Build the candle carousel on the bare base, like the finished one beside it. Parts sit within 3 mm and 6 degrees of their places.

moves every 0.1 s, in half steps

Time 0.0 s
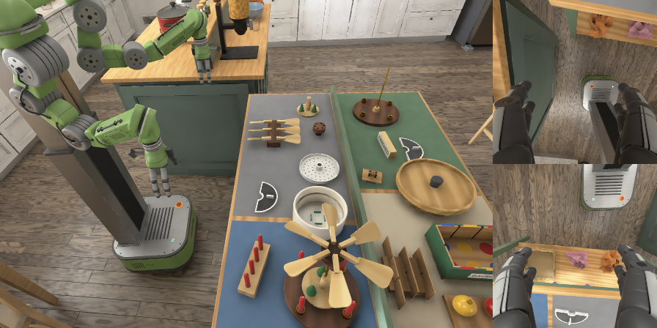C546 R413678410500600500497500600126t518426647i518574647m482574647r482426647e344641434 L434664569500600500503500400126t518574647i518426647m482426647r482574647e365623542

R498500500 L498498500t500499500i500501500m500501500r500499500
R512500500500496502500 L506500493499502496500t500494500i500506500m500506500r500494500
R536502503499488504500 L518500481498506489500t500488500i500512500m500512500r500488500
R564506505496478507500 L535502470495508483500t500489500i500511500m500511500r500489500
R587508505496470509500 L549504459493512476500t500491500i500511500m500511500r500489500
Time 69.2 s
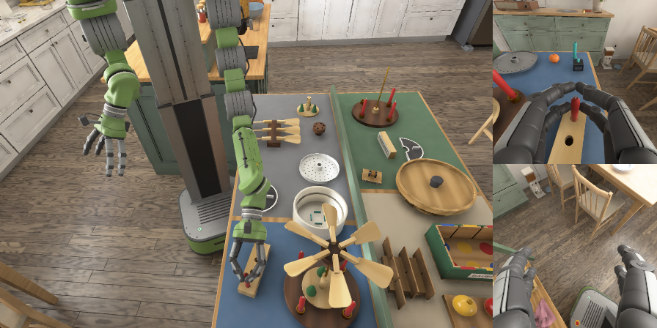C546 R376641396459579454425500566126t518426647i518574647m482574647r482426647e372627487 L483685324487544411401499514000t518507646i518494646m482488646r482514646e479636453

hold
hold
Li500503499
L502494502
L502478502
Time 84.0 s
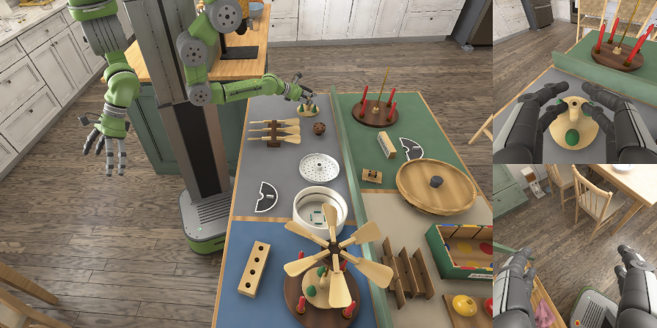C546 R376641397459579454425500566126t518426647i518574647m482574647r482426647e372626487 L559688542580550533537500407017t518517647i518484647m482483647r482518647e436646498

Lt500495500i500506500m500506500r500495500
Lt500495500i500506500m500506500r500495500
Lt500495500i500506500m500500499r500499500
Lt500495500i500506499m500500499r500500499
Lt500495500i500505499r500500499
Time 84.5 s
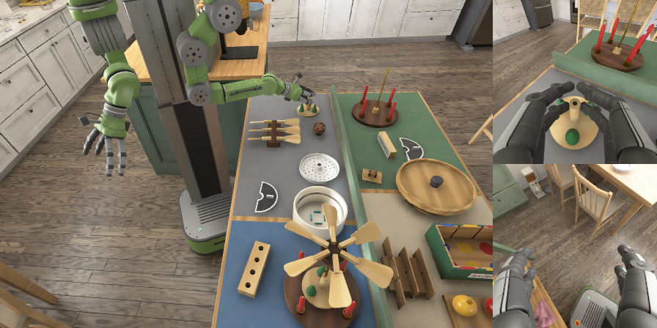C546 R376641397459579454425500566126t518426647i518574647m482574647r482426647e372626487 L559688542580550533537500407000t518509647i518492647m482485647r482516647e436646498

Lt500499499i500502499m500503499r500496499
Lt500495497i500509496m500511496r500488496
Lt500488493i500520489m500522490r500478490
Lt500486493i500521488m500524489r500476489
Lt500493497i500511495m500514495r500487495
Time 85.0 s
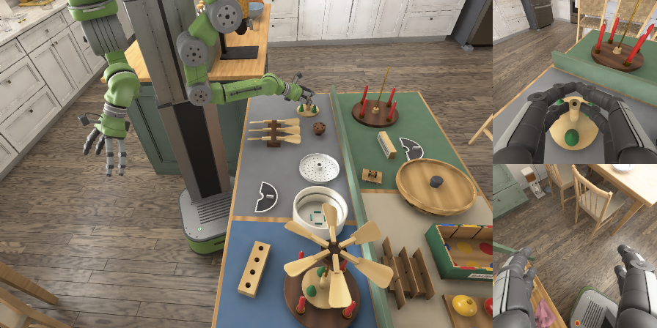C546 R376641397459579454425500566126t518426647i518574647m482574647r482426647e372626487 L559688542580550533537500407000t518507646i518495646m482486647r482514646e436646498

Lt500500499i500502499m500505498r500495498
Li500501499
Lr500494498
L500488502m500506498
L500470502
L500448500
Re500498500 L500430500e496496497
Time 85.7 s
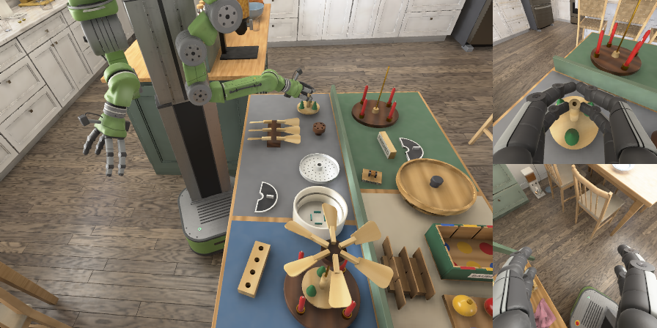C546 R377641397459579454425500566126t518426647i518574647m482574647r482426647e372626487 L559682542580550533537500407000t518508645i518495645m482485647r482514646e436644498

L506418499e505502503
L521408498t500498500e520504512
Re500506498 L540412492500502500500i500503499
L564426488
L579436485500502500500
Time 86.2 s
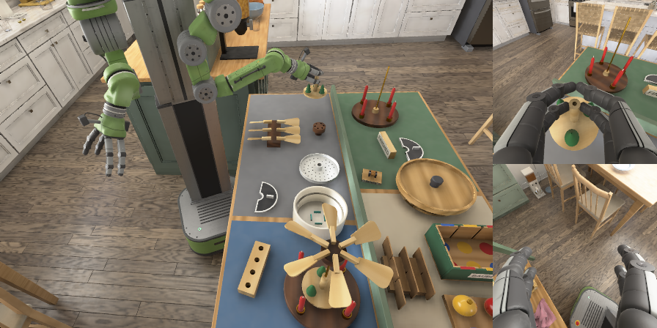C546 R376641397459579454425500566126t518426647i518574647m482574647r482426647e372627487 L568659540581550532537500407000t518508646i518494646m482485647r482514646e444646503

L585442483500504500500
L585444483
L583444482500504500500
L583442482t500497499i500504499
L583440482498504500500
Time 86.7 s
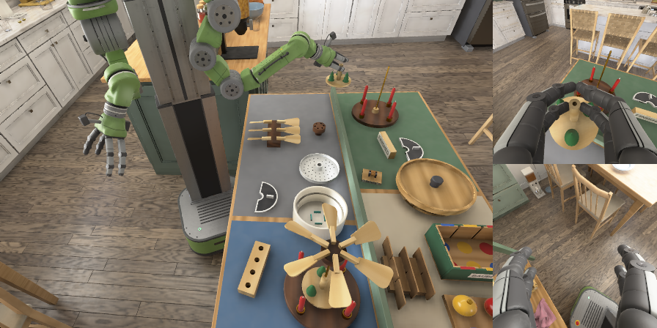C546 R377641397459579454425500566126t518426647i518574647m482574647r482426647e372627487 L592644536581550530534501406000t518508646i518495646m482485647r482514646e472647509

L581442482
L581444482500504500500t500498499
L583442482
L583442482500504500500
L581442482
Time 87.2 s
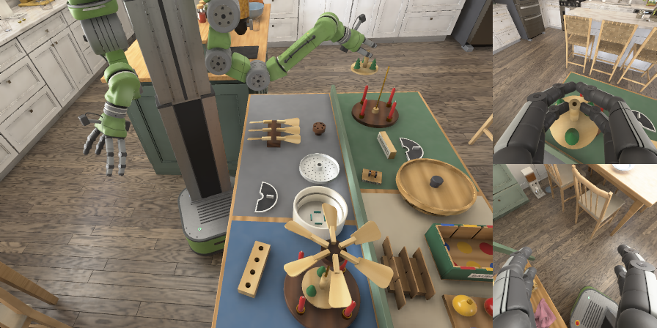C546 R377641397459579454425500566126t518426647i518574647m482574647r482426647e372627487 L615628531582550527531500405000t518508646i518495646m482485647r482514646e499638511

L581442482500504498500
L579446483
L577452485
L555478489500502500500
L524516495
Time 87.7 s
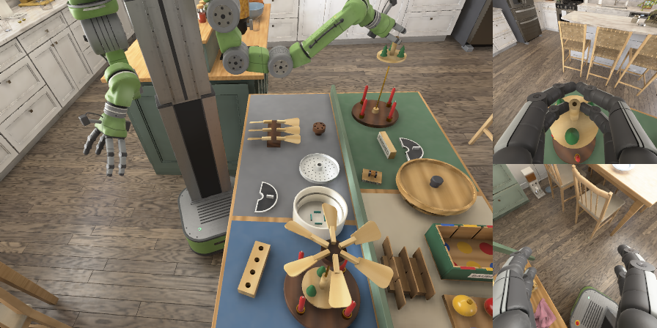C546 R377641397459579454425500566126t518426647i518574647m482574647r482426647e372627487 L636616526582551526530501405000t518508646i518495646m482485647r482514646e519626510

L502534500
L495524503
L495512503
hold
L498502502
